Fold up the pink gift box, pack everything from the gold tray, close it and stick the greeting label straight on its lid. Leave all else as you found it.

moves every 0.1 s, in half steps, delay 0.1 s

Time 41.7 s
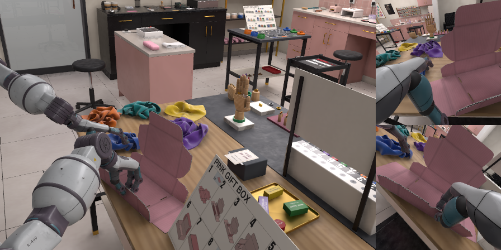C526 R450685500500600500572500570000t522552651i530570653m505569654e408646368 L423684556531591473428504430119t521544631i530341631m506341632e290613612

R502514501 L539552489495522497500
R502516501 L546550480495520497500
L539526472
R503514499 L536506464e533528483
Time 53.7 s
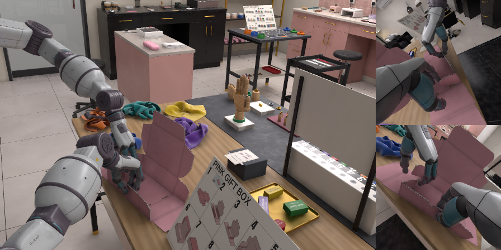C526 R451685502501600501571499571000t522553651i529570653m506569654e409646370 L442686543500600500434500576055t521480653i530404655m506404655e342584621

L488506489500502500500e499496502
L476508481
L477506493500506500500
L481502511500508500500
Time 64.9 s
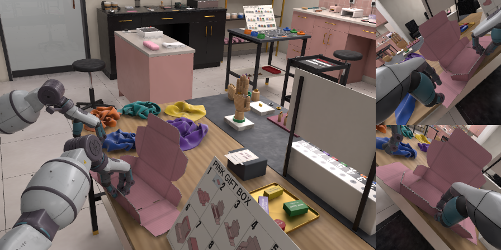C526 R444685495500600500570500571000t522552651i529570653m506568654e406644363 L408673550505599488404502471023t522463654i530419654m506421654e276662541

L440532526454478468500t500495500i500505500m500504500
L442538527450482461500t500495500i500505500m500504500
L449546521448484460500t500495500i500505500m500504500e403458449
L459550520450482461500t500495500i500505500m500504500
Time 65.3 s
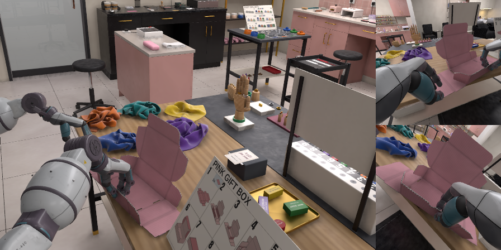C526 R444685495500600500570500571000t522552651i529570653m506568654e406644363 L397679554532585458412511455012t521458654i530425655m506425654e253656527

L469554518453482465500t500495500i500505500m500505500e455478460
L474560516455484466500t500495500i500505500m500505500e486496448
L482550513463486472500t500495500i500505500m500505500
L490528506480492486500t500496500i500505500m500505500
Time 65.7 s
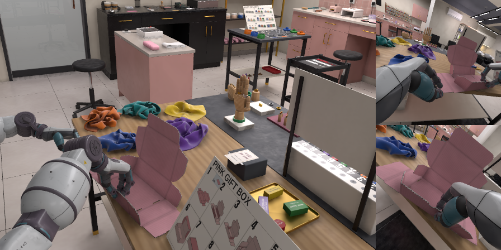C526 R444685495500600500570500571000t522552651i529570653m506568654e406644363 L391688556557555439421515440001t522452654i530431655m506431654e243651518

L497512501t500496499i500502499m500501500
L500504500500498500500t501485495i499510497m500505498
Lt503473489i499517493m500508496
Lt505463482i499525489m501512494
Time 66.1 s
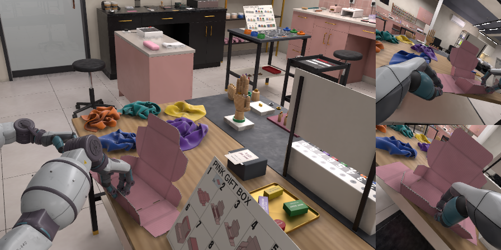C526 R444685495500600500570500571000t522552651i529570653m506568654e406644363 L391690557560550438423515438000t521447653i530433655m506435654e244652514

Lt505468484i499523489m501509495
Lt505473488i499520491m501507497
L498502499t504474488
hold
L498500499t505477490i503518493m500505497
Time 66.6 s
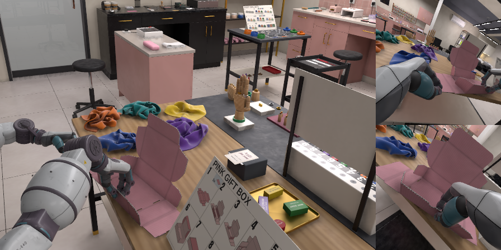C526 R444685495500600500570500571000t522552651i529570653m506568654e406644363 L391690556560550438423515438000t519445652i526433655m506438653e244652514

Lt505478490
Lt505479491i503517493
Lt504479491
Lt504477490i498518492m501505497
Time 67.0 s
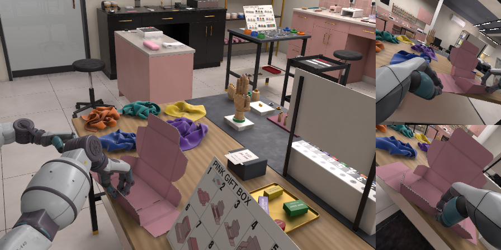C526 R444685495500600500570500571000t522552651i529570653m506568654e406644363 L391690556560550438423515438000t521445652i531434655m506438653e244652514

Lt504476489i498518492m501506497
Li498519492
R498500499500498500500 L498502499t505474488i500520491
R496500498500490500500 L496506498497500496500t504475488
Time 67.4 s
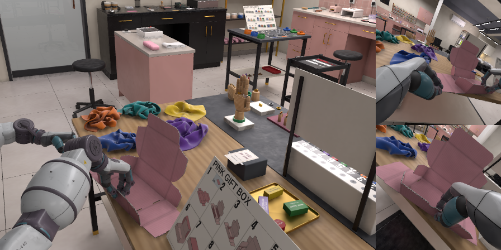C526 R444685495500600500570500571000t522552651i529570653m506568654e406644363 L391690556560550438423515438000t520445652i529434655m506438653e244652514

R492498498500482500500 L493510496496500496500t504476489i500519491m500506497
R490498497500478500500 L493512496496500496500t504475488i495518492m500507497
R493498496499480502500 L492512498496500496500t504472487i495519491m500508496
R496502498501496503500 L492514498496500496500t505473487m501507496
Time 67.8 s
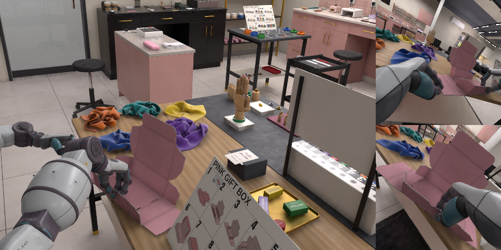C526 R442685495501600500561500580000t522552651i529570653m506568653e408641360 L389692556562547437424516437000t519443651i528434655m505438653e244652512

R498506499502510501500 L493512496495500497500t506478490i503519492m501506497
R498506499 Lt506481492i504517493m501505497
Lt506479491i503518493m501506497
Lt505476489i499519491
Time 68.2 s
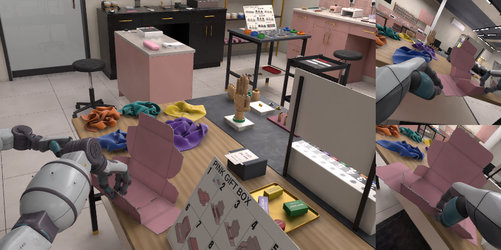C526 R441685494500600501563499578000t522552651i529570653m506568654e407641360 L388694555563544436424515437000t519443652i530434655m505437653e245653509

R500502500 Lm501507497
Lt505477490
Lt506475489i501520491m501507496
Rt503530484m501490495 Lt506476489
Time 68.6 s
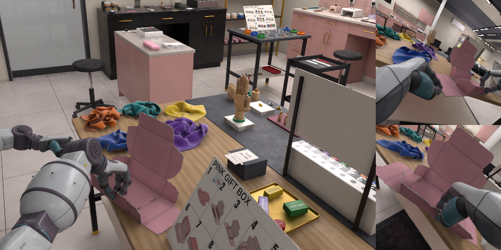C526 R442685494500600501563499578000t522552651i529570653m506568654e407641360 L388694555563544436424515437000t518444651i528434655m505437653e245653510

Lt505479491i499518493m501506497
Lt503484493i493509496m501506497
Lt503486493
Lt504490495i496508496m501505497
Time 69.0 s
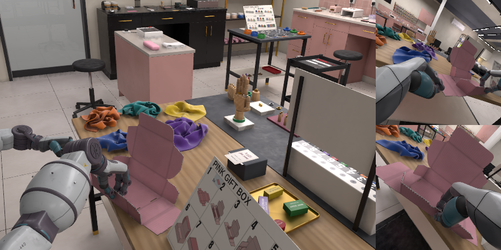C526 R442685494500600501563499578000t522552651i529570653m506568654e407641360 L388694555563544436424515437000t519437649i532440653m505436654e245653510

R502502501 L504516497499500497500t505488495i497511495m501507497e503502508
R509502505 L513556493493498492500t505486493i497512494m501508496e509506518
R512504508 L526574480489496490500t506483492i497514493m501509496e523514516
R510508507 L548546459t506486493i498513494m502508496e529516501
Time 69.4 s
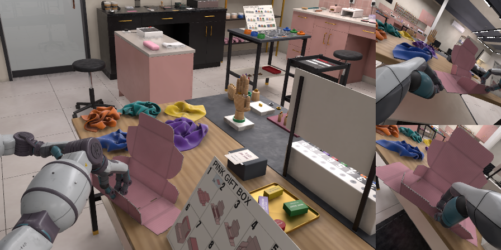C526 R442685495500600501563499578000t522552651i529570653m506568654e408641360 L390701554565539435425516436000t518437649i530439653m505435654e246653512

R504512502 L555506449t507485493m502509496e514508507
R503516499 L534470468e490494520
R503518499 L512456490504500502500t508483492i500514493m502510495e475486528
R503518499t504529486m500489495 L508456497510502503500t507484493i500514494m502509496
